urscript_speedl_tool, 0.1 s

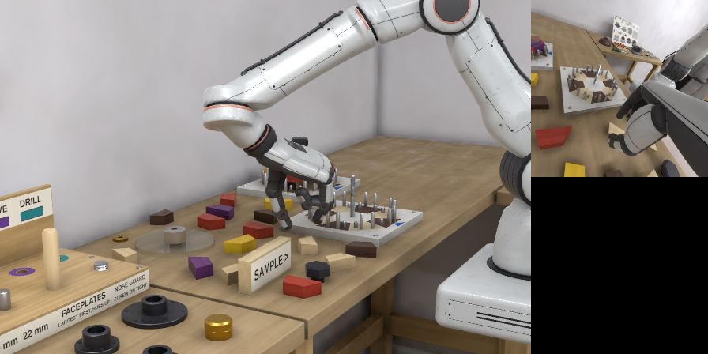R 66 437 1545, 4 97 24, 96 -10 25, 23, tips 21 35 177, 22 97 178, 9 62 106, -14 57 94, -30 55 85. Base. Camera 503, 0 22 97, 100 1 0

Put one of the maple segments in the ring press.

speedl(in_tool([-0.015, -0.003, 0.049, 0.00, 0.00, 0.00]), a=5)
rq_move(212)
set_thumb([0.000, 0.000, 0.000])
set_index([0.000, 0.000, 0.000])
set_middle([0.000, 0.000, 0.000])
set_ring([0.000, 0.000, 0.000])
set_little([0.000, 0.000, 0.000])
set_base([0.000, 0.000, 0.00])
